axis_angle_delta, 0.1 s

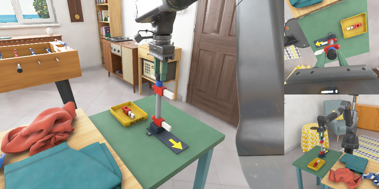R 485 -362 266, 0 0 -100, 85 -53 0, 39. Base. Camera 183 185 493, 52 -73 -44, -82 -58 -1

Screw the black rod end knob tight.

position: 0.0 0.0 0.0; rotation: 0.00 0.00 1.00 27.5
base: 0.0 0.0 0.0
